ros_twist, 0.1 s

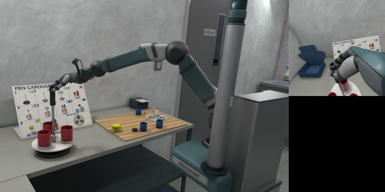R 600 541 313, 6 81 -59, 100 -9 -1, 17, tips 15 28 124, 21 59 126, 4 60 125. Camera -502 788 564, 80 -55 -24, -55 -83 7

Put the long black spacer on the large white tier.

twist: {linear: {x: 0.002, y: 0.000, z: -0.129}, angular: {x: 0.00, y: 0.00, z: 0.00}}
gripper: {position: 0.002}
thumb: {thumb_x: 0.000, thumb_y: 0.000, thumb_z: 0.000}
index: {index_x: 0.000, index_y: 0.000, index_z: 0.000}
middle: {middle_x: 0.000, middle_y: 0.000, middle_z: 0.000}
